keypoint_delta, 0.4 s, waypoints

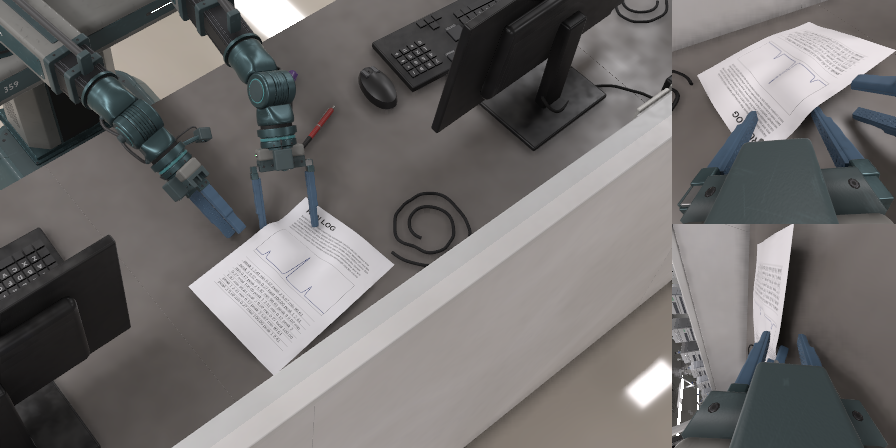R -114 1589 993, 67 53 -52, -42 85 32, 40. L -17 1613 1019, 15 63 -76, -97 -4 -22, 80. Camera 1630, 3 84 53, 100 -4 0

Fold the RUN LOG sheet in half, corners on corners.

R486500486500500501500500501 L501501500494499499503500500
